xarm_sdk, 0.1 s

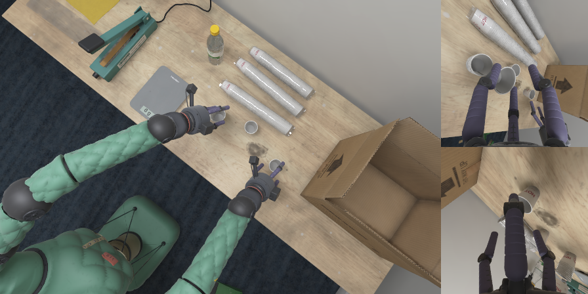R 838 -328 104, 71 -13 -70, -69 12 -72, 80. L 870 -59 179, 69 -30 -66, 61 -26 75, 53. Camera 696 -194 1006, 10 7 -99, 62 -79 0
right.set_servo_cartesian([838.0, -328.1, 104.5, -134.1, -0.1, -100.2])
right.set_gripper_position(666)
left.set_servo_cartesian([870.4, -59.4, 178.6, 131.4, 0.0, 66.6])
left.set_gripper_position(440)

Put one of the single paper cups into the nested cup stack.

right.set_servo_cartesian([838.0, -328.2, 104.7, -134.1, 0.0, -100.2])
left.set_servo_cartesian([886.8, -34.8, 171.4, 131.1, 0.1, 66.2])
left.set_gripper_position(433)
